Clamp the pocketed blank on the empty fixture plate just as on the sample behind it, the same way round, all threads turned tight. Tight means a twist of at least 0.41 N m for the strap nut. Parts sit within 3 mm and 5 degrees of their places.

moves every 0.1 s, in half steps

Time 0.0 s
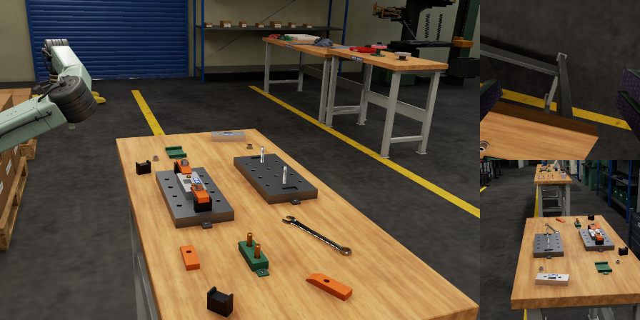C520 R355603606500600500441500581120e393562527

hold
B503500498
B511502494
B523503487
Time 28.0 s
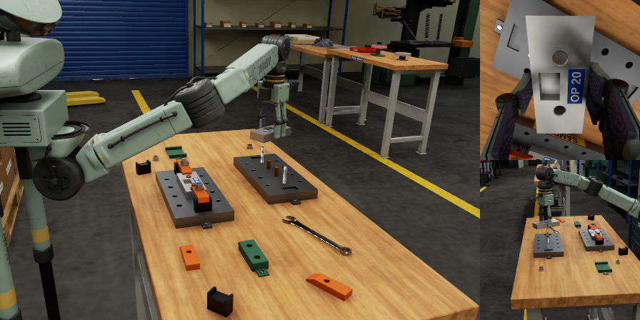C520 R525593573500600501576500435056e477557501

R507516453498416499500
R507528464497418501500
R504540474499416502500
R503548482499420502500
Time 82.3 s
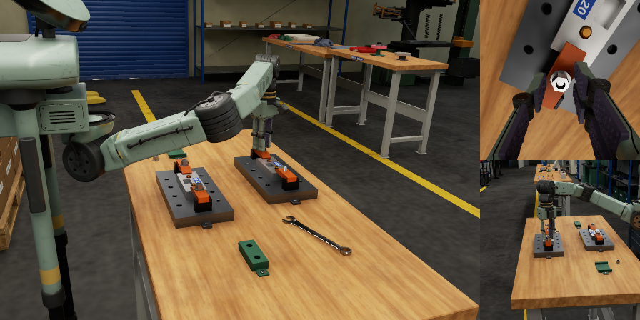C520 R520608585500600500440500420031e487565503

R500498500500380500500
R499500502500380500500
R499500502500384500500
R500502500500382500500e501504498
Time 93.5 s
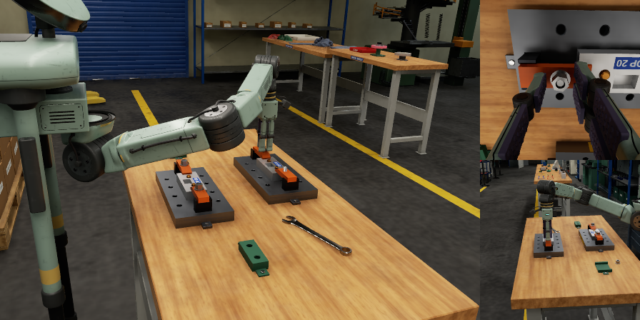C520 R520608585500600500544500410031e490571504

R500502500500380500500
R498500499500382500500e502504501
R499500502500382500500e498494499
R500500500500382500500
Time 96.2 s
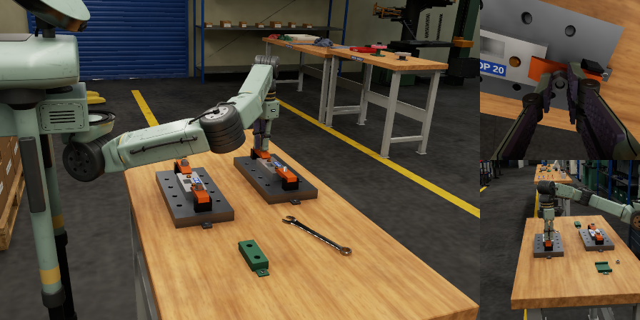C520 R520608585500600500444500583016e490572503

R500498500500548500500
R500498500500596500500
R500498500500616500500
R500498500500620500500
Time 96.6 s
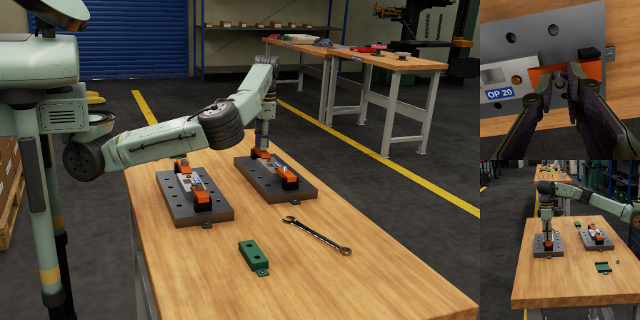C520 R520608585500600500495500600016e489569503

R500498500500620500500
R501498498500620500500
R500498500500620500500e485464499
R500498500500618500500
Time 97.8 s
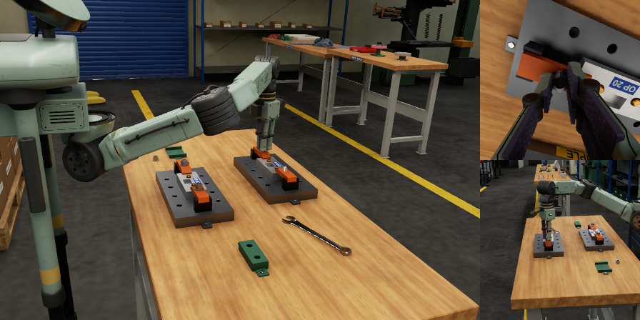C520 R520608585500600500556500417016e486561503

R501498498500620500500e500500500
R500498500500618500500e500500500
R501498498500620500500e502502501
R501498498500616500500
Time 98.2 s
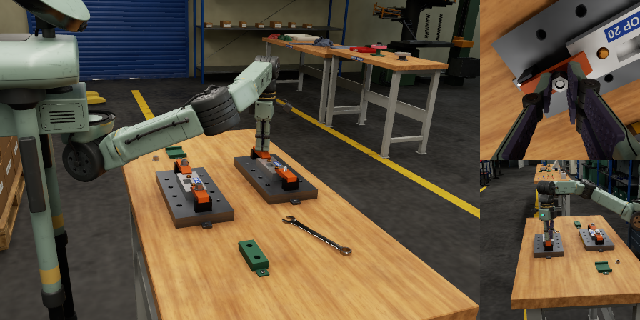C520 R520608585500600500483500402016e486561503

R501498498500618500500e501504498
R501498498500618500500
R500498500500620500500e494486500
R500498500500612500500
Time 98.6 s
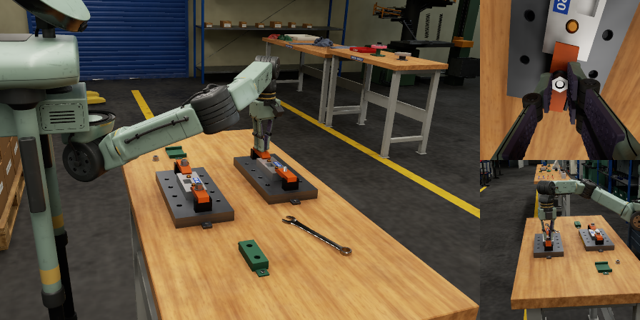C520 R520609585500600500414500448016e485560503

R500498500500576500500
R501498498500530500515
R501498498500468500500
R500498500500416500500
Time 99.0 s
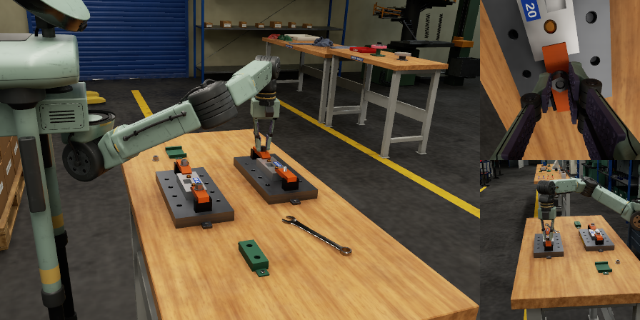C520 R520608585500600500401500488019e484558503

R499500502500390500500
R500502500500386500500
R500500500500384500500
R500500500500386500500
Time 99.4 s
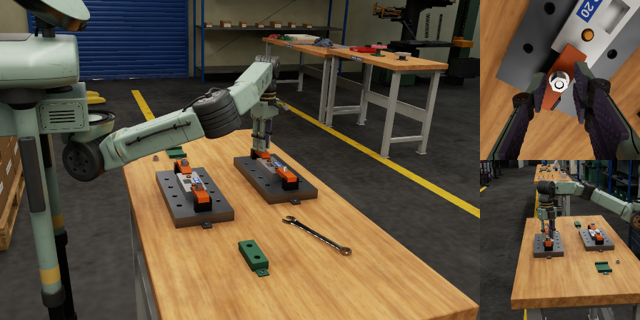C520 R520608585500600500446500416031e487564502

R499500502500386500500
R499502502500386500500e511530504
R500502500500386500500
R502500501500384500500
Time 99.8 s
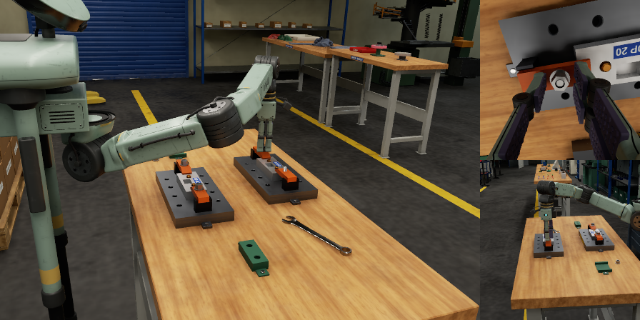C520 R520608585500600500525500403031e489569503

R500500500500384500500e502506501
R497500501500388500500e498496499
R498500499500386500500
R500498500500386500500e503510499
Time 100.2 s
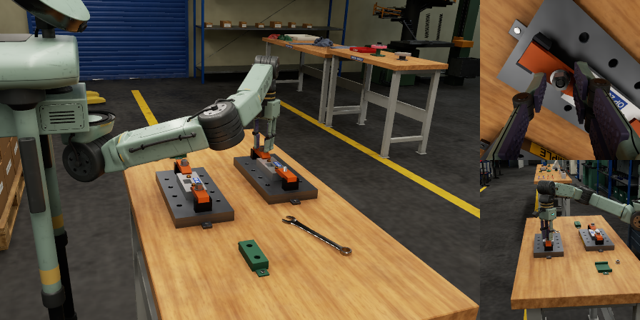C520 R520608585500600500589500454031e489571503

R500500500500386500500e498494499
R500500500500388500500
R500500500500388500500
R500500500500386500500e498494499
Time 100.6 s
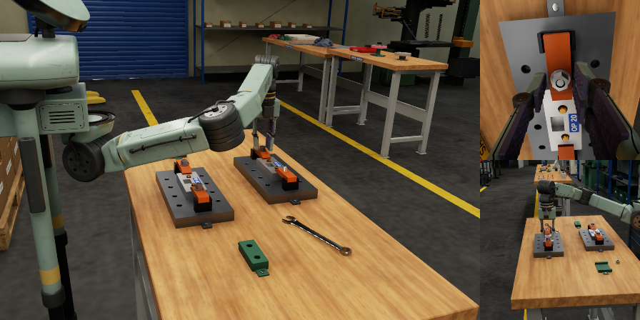C520 R520608585500600500594500534031e490572504

R500502500500388500500
R499498497500392500469
R500500500500428500500
R500502500500474500500
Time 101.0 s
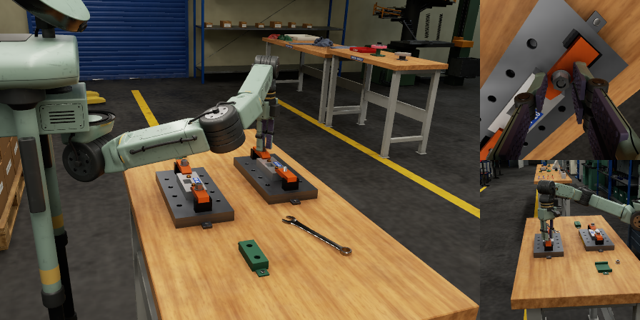C520 R520608585500600500549500587026e490572503

R499500502500536500500
R500500500500588500500
R500500500500616500500
R500500500500620500500
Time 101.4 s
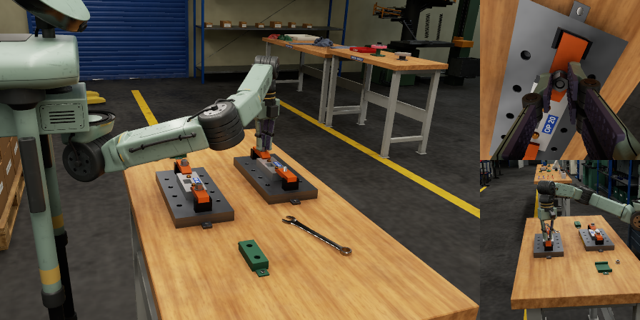C520 R520608585500600500584500554017e489569503

R500500500500622500500
R501500498500620500500
R501500498500618500500e485464499
R500500500500612500500
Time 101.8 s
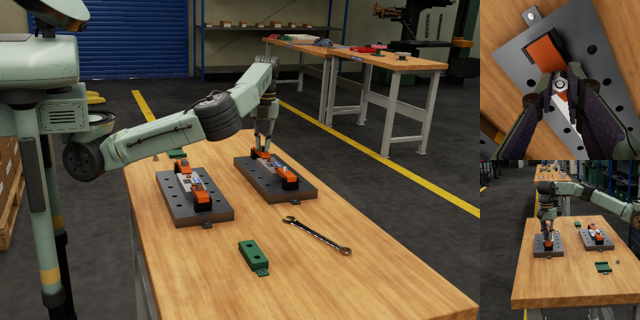C520 R520609585500600500595500470016e487563503

R500498500500588500500
R500498500500560500500
R500498500500544500500e504510500
R500498500500540500500e508518501
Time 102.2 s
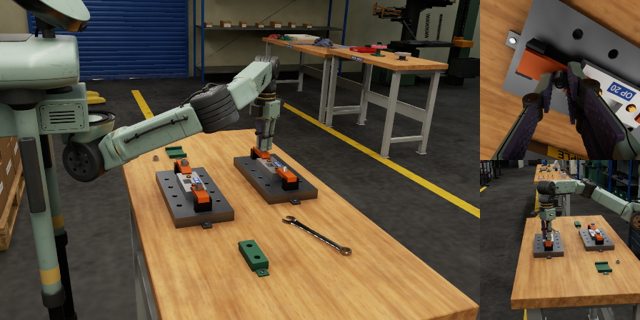C520 R520609585500600500569500427016e485561503

R500498500500540500500
R500498500500546500500
R500498500500572500500e498496499
R501498498500600500500e502502501
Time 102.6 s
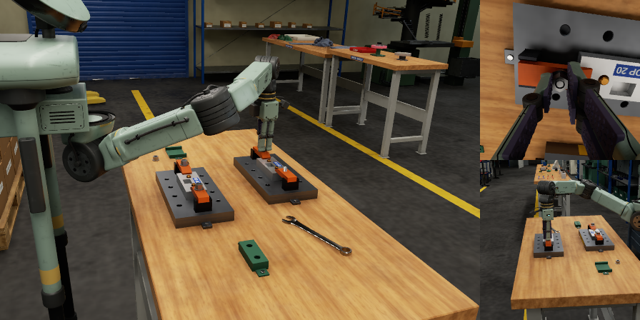C520 R520609585500600500535500407016e486561503

R500498500500614500500e499496502
R500498500500614500500e502504501
R500498500500596500500
R500498500500574500500
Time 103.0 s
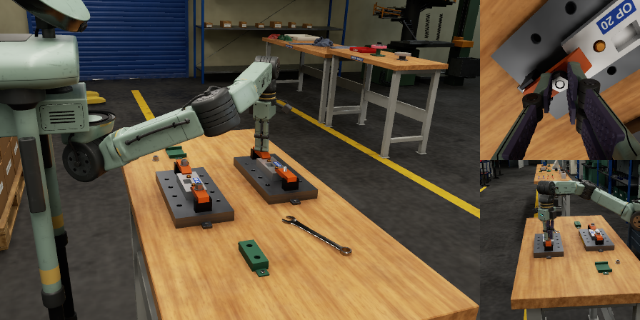C520 R520609585500600500459500409016e486561503

R500500500500562500500
R500500500500560500500e503506499
R500500500500558500500e507518498
R500500500500558500500
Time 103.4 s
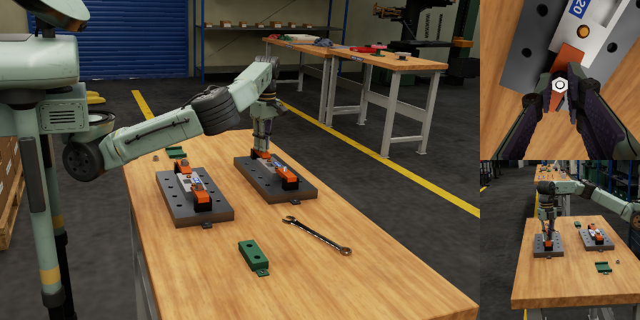C520 R520609585500600500425500434017e486562503

R500500500500482500500e497494501
hold
hold
hold
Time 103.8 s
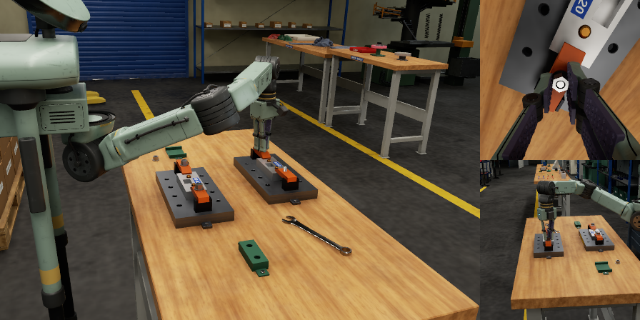C520 R520609585500600500430500429016e485561503

hold
R498500499500498500517
hold
R500500500
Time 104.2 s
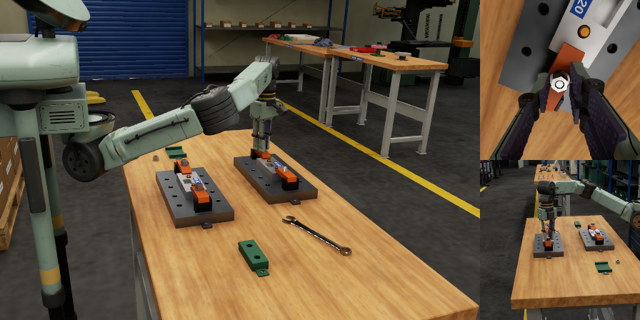C520 R520609585500600500430500429023e485561503

hold
hold
hold
R497488501500492500500
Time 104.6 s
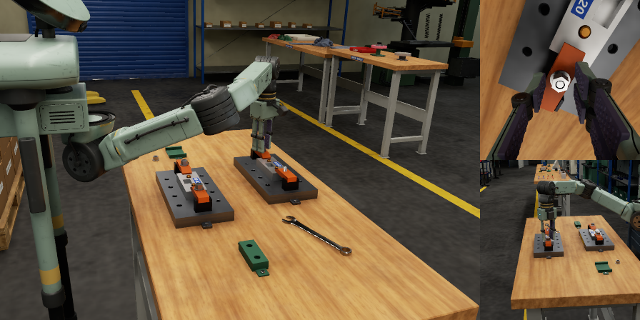C520 R520609585500600500431500428033e485561503

R493460502500476500500
R477444504500454500500
R450450507500430500503
R423474511500416500503
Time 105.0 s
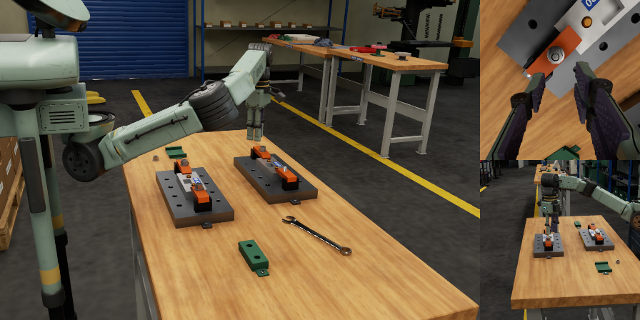C520 R513599586500600500464500407036e484558503

R399496517500410500500
R386512518500410500500
R374520520500408500500e513526505
R374520520499410502500
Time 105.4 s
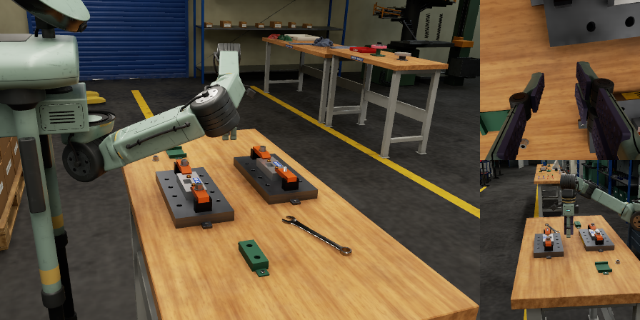C520 R488601590501600500529500404036e485561502

R374522520499408502500
R374522520499408502500
R374520520499408502500
R374520522499410502500
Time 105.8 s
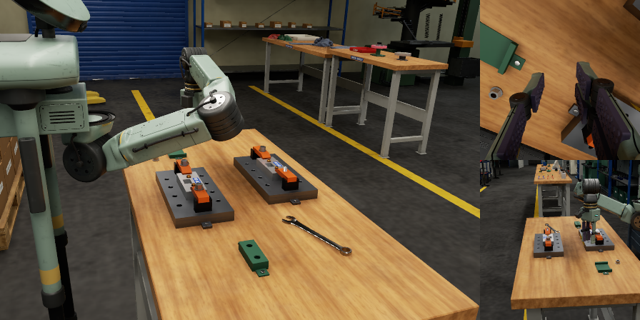C520 R465605594501600500577500437036e489566509

R374522522499410502500e514526580
R376522521499408502500e511528590
R390522518499408502500e501514582
R409524514499420502500e491492563
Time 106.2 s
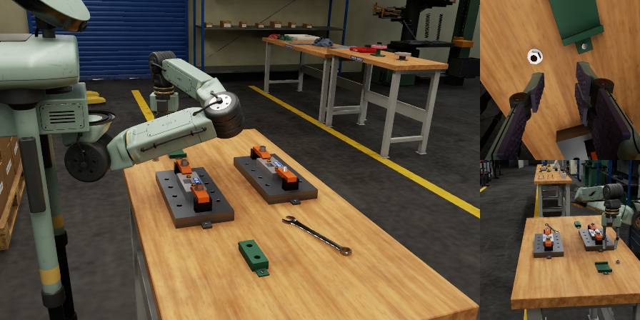C520 R438610598501600500600499506036e490570526

R432526510499442502500e494494545
R459524508499466502500
R481514504
hold
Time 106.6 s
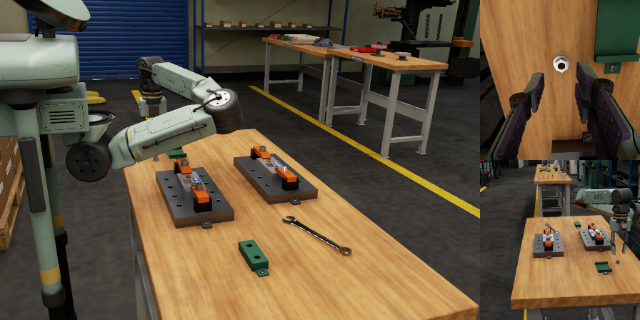C520 R430614600500600499596500527036e489569534

R500498500502500501500
hold
hold
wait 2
R499502502
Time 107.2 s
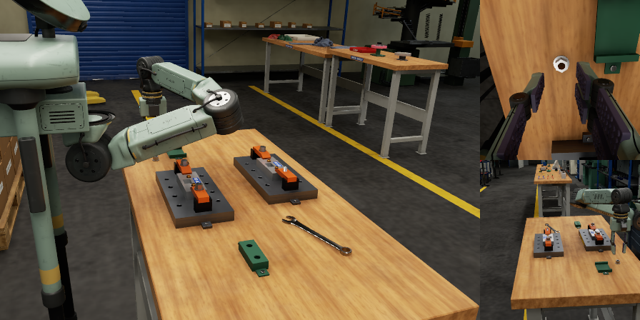C520 R430614600500600500596500527036e489569533

hold
hold
hold
R501520503500490500497
R500540504500482500500
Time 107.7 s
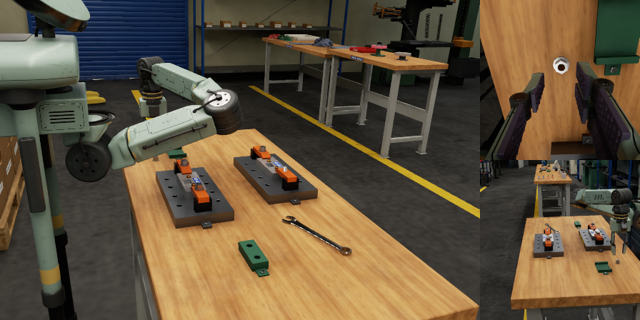C520 R430615600500600500595500530034e490570534

R500546504500486500500
R501542503500494500500
R502532501
R500520500500500500467
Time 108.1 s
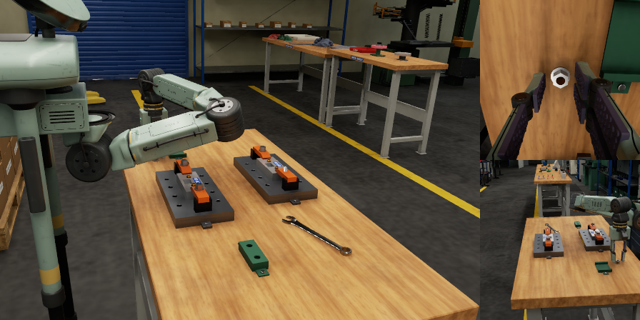C520 R431624601500600500593500536033e491575535

R500510500
R500504500
hold
hold
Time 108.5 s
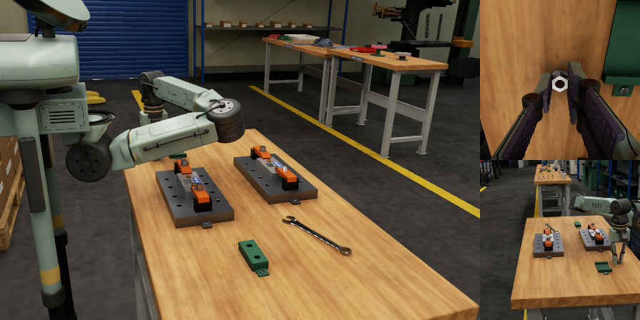C520 R430625601500600500593500536017e491576535

hold
hold
hold
R501496498500498500500
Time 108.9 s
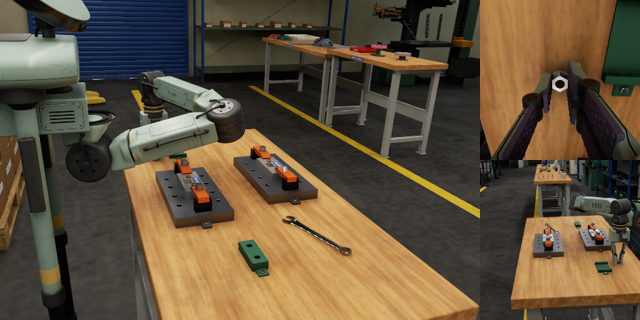C520 R431625601500600500593500536016e491576535

R503472499500492500500
R508444497500484500500
R527420485500468500500e493462467
R552412471498454499500e495458440
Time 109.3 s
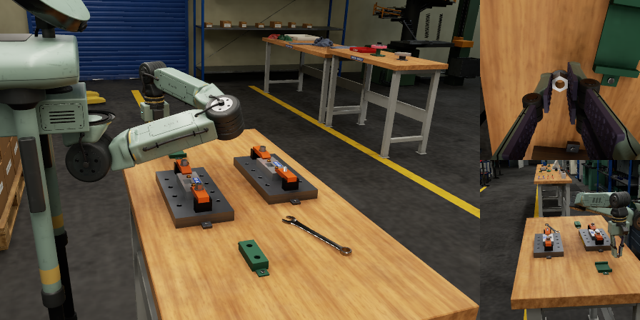C520 R433615599500600500588500548016e490572532

R579422455498444499500e498468411
R597444447500440500500e496482393
R610466442500442500500e489486382
R609482439498448499500e483490388
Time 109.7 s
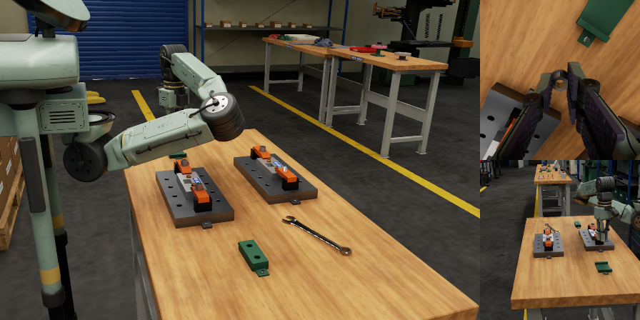C520 R452602589499600501561500579016e489567510

R612490438498452499500e478492395
R614494437498452499500e478500408
R614494437499454497500e474498417
R611494440499454497500e470490428
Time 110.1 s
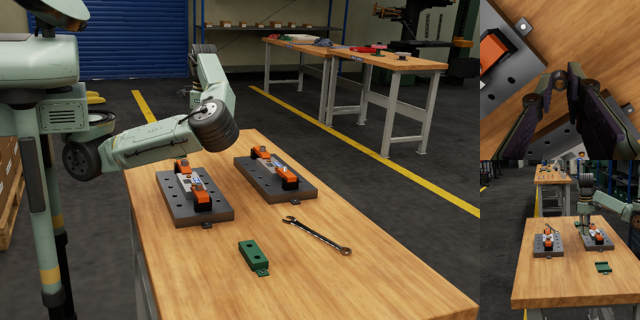C520 R475600576499600500531500595016e485567490

R614494437499452497500e471492437
R616494437501452498500e471490448
R616494437500454500500e480500462
R614492439499454497500e482494474
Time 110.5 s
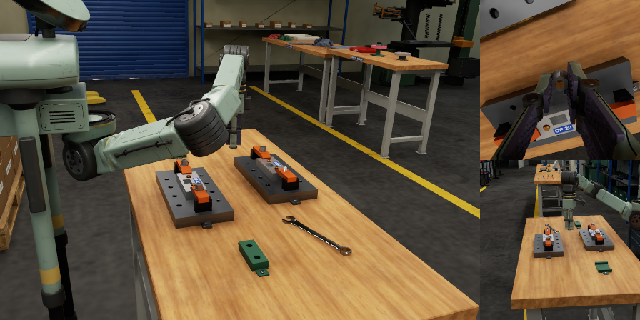C520 R496599564499600500502500600016e479566479

R611496440499450497500e491502484
R613498440499448497500e500508494
R610506442499446497500e501502498
R602512445499448497500e503502503
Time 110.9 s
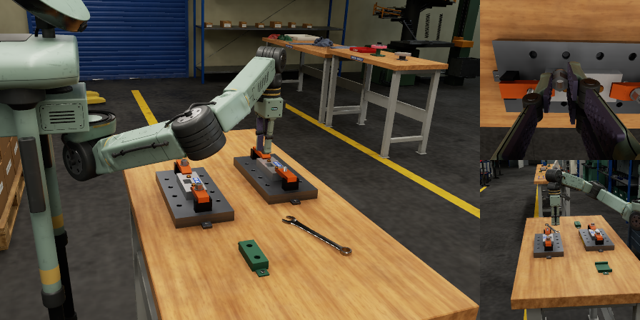C520 R523599549499600500461499592016e478566477

R576520458499460497500
R547528477499476497500
R522522493
R506508500500496500500
